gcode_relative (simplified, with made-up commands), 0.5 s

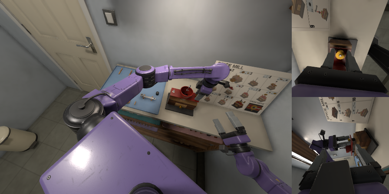R 490 -147 179, 67 74 0, 0 0 -100, 94. L 577 4 135, 0 0 -100, -95 -31 0, 36. Base. Head 40 58. Camera 103 44 661, 41 34 -85, 64 -77 0

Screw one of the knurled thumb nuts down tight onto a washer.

T2 G91 G1 X-0.4 Y0.4 Z-0.3 A0.0 B0.0 C63.4 S32.3
